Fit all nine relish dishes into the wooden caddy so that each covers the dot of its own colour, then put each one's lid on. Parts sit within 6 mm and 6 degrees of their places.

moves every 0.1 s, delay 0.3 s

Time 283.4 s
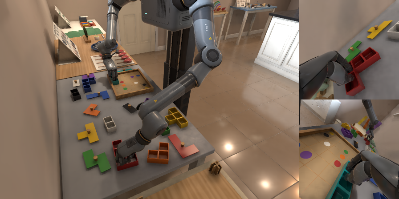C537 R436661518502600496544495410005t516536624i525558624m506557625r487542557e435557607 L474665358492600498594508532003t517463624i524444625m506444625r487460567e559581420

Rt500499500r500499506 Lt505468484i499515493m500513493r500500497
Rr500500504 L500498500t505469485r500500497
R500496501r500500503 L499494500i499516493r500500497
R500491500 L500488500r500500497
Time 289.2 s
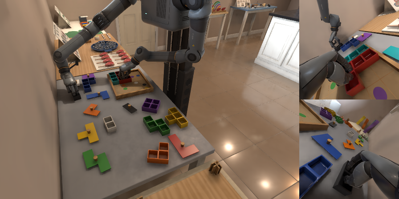C537 R380667479504600494553493416015t516531623i525563624m506563624r487540566e422572543 L453660519486599503592512536000t517461623i524444625m506445624r486457556e562601486

Rt500504500i500496500m500495500 Lt500501500i500498500m500498500
Rt500504500i500496500m500495500 Lt500501500i500498500m500498500
Rt500502500i500495500m500497500 Lt500502500i500497500m500497500
Rt500499500i500495500m500500499 Lt500506500i500496500m500495500r500501504
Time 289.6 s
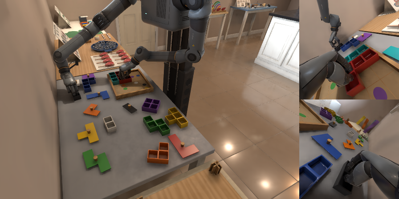C537 R380667479504600494553493416007t517535623i525559624m506558625r487540566e422572543 L453660519486599503592512536004t517463623i524443625m506443624r486457556e562601486

Rt501507498i500498499m500496498 Lt500505500m500496500r500503506
Rt502520493i499493497m500490496r500500498 Lr500503507
Rt504531486i499487494m500485493r500500497 Lr500501505
R500497500t505533484i499484493m500484492r500500497 L500498500r500500504
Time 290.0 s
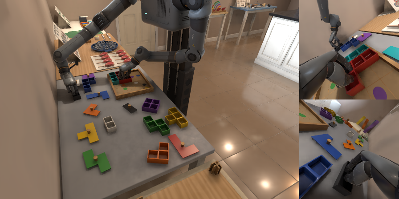C537 R380667479504600494553493416004t517535624i524555625m506556625r487540566e422572543 L453660519486599504592512536011t517467623i525439625m506439624r487458559e562601486

R500492500i499483492m500484491r500500497 L500494500
R500485501r500500497e494495519 L500488500r500500502
R501478500r500500497e492493524 L500482501
R503473501r500500497 L503477495
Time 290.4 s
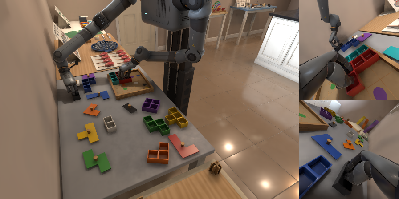C537 R380666479504600494553493416000t517538623i524555625m506554625r487540563e422573544 L453660519486599504592512536014t517469623i525438625m506438624r487460565e562601486

R508472502 L509473483
R516474505499501499500r500501498 L516476469499499499500
R526476507 L522484456e526497477
R537482510500501500500 L525492448499498499500e530495471
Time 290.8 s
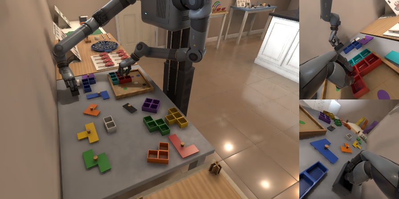C537 R380656480504600494553493415000t517538623i524555624m506554625r487540560e419570554 L454651517486599504592512536015t517469623i525438625m506438624r487460567e564601487

R547489513500502500500r500501499 L526497445e531492470
R554495516499502499500 L526499445499499499500e531489470
R557498517499502499500 L526500446499498499500e529486470
R558500517499502499500r500501499 L526500446499498499500
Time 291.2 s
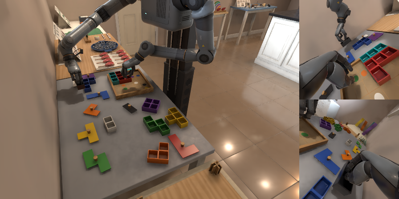C537 R393647483503600494551493414000t517538623i524555624m506554625r487541558e419567571 L464645498487599502592511538015t517469623i525438625m506438624r487460567e576599478

R559501517499502499500 L526500446499498499500
R559501517500503499500 L526500445
R559501517500503499500 L527500445499499499500
R558500517 L527500445499498499500e522471469
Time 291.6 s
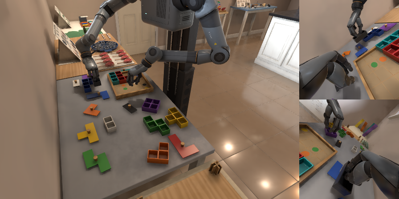C537 R417647491504600493548492413000t517538623i524555624m506554625r486542557e424563589 L475645474488599501591511539015t517469623i525438625m506438624r487460567e589593465

R558501517499502500500 L526500445499498499500
R557501517499502500500 L526500445499498499500
R557501517500502499500 L526500446499498499500
R556501518500502500500 L527502446
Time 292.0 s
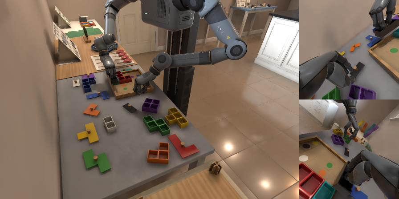C537 R442646499504600492544491411000t517538623i524555624m506554625r486543557e431561601 L487645451489599500591510541015t517469623i525438625m506438624r487460567e600582452

R557501518499503500500 L526504446499499499500
R554502516 L524510451499498499500
R548505514500502500500 L520519460499498499500
R538508511 L513523472499499499500
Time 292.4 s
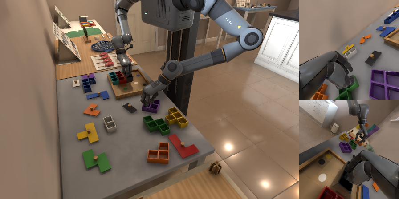C537 R466647507504600492541491409000t517538623i524555624m506554625r486543557e446565611 L499646427490600499590509543015t517469623i525438625m506438624r487460567e608568442

R526511508500501500500 L506522485
R513509505 L502516494499500499500
R504506503 L500508499
L499503501
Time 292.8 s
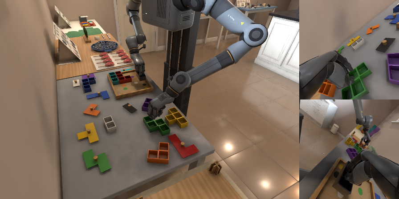C537 R485649512504600491538490408000t517538623i524555624m506554625r486543557e465568618 L506653412491600498589508544015t517469623i525438625m506438624r487460567e608564439

R500501500 Le499500499
hold
L501500499
hold
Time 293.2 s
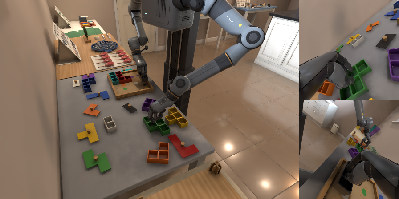C537 R487651513504600491538490408000t517538623i524555624m506554625r486543557e469569619 L506657412492600498589508544015t517469623i525438625m506438624r487460567e607566440

L500500500
hold
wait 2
R500501501501496502500 L500504500
R499504502501493503500 L499508500
